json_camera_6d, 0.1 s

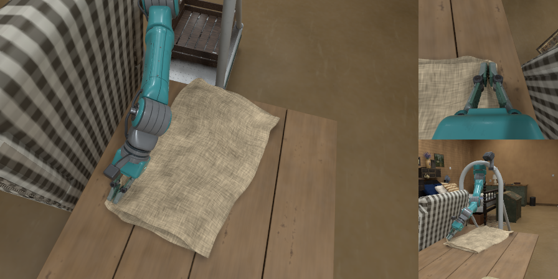R -240 144 592, -47 83 29, -88 -48 -3, 3. Camera 1463, 4 -45 -89
{"arm": {"position": [-0.240, 0.144, 0.592], "rotation": [-0.119, 0.269, -0.956, -0.875, -0.483, -0.027], "gripper": 0.003}}

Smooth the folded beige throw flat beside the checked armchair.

{"arm": {"position": [-0.241, 0.143, 0.593], "rotation": [-0.116, 0.269, -0.956, -0.874, -0.485, -0.030], "gripper": 0.000}}
